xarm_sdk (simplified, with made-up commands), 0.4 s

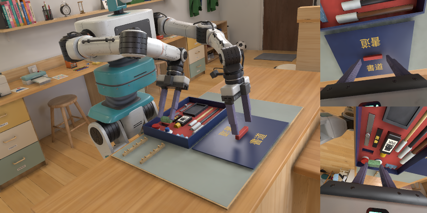R 335 -82 77, 9 -58 -81, 99 15 0, 44. L 613 16 57, 15 0 -99, 0 100 0, 96. Base. Camera 1001 -792 554, -64 66 -41, 75 65 -14
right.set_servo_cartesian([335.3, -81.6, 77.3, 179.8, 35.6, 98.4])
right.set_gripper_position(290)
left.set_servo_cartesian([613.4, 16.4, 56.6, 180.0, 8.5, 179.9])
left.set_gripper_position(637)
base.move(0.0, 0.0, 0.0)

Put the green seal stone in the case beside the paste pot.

right.set_servo_cartesian([301.8, -66.2, 56.8, 180.2, 35.4, 90.4])
right.set_gripper_position(227)
left.set_servo_cartesian([613.2, 16.5, 56.4, 180.0, 8.4, 179.9])
base.move(0.1, -0.1, 0.0)
